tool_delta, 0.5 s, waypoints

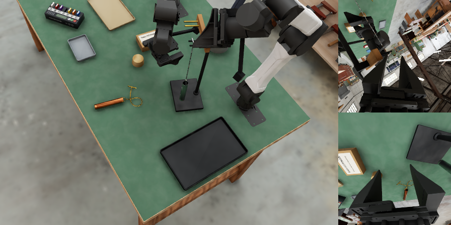R 89 1047 807, -1 100 -4, 54 -2 -84, 75. L 146 761 627, -81 49 31, -58 -64 -50, 34. Camera 1155, 7 88 47, 100 -8 0

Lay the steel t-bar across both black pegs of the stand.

R500500500 L552520496494521502541
